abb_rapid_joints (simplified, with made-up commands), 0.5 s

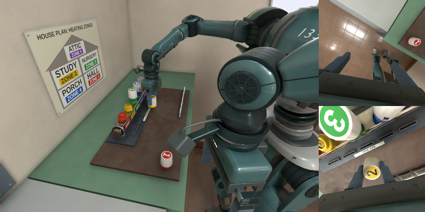R joints 92 49 -109 97 -91 73 -104, 474 -251 108, 0 0 -100, -47 -88 0, 41. L joints -33 130 28 123 -67 64 -132, 370 270 236, 0 0 -100, 0 -100 0, 110. Torso joints 491. Base. Camera 488 437 520, -6 -84 -54, -100 7 0
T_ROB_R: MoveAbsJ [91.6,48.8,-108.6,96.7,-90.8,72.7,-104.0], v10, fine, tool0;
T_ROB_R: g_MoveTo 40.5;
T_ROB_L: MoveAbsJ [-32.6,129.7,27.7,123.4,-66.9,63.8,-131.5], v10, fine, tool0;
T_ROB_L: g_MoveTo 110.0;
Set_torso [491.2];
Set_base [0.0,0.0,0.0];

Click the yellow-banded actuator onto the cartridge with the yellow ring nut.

T_ROB_R: MoveAbsJ [94.4,33.8,-103.3,74.7,-83.5,80.9,-84.8], v300, fine, tool0;
T_ROB_R: g_MoveTo 30.6;
Set_base [0.0,-0.1,0.0];
